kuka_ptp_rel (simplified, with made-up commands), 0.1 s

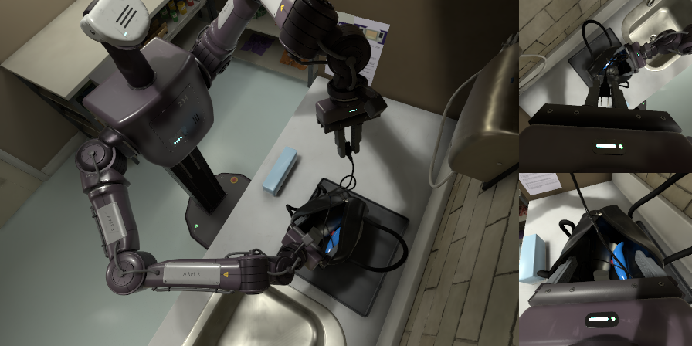R joints 77 34 -81 74 -44 26 -125, 622 4 1065, 13 83 -55, 99 -16 0, 110. L joints 146 16 -126 68 -70 51 -73, 599 109 1368, 30 -22 -93, -60 -80 0, 20. Torso joints 801. Base. Camera 690 -219 1907, -36 29 -89, 79 60 -12

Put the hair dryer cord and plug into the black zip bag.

R: GRIP(110.0)
L: PTP_REL {A1 -1.02, A2 0.32, A3 -0.02, A4 0.83, A5 0.44, A6 -0.74, A7 0.15}
L: GRIP(9.5)
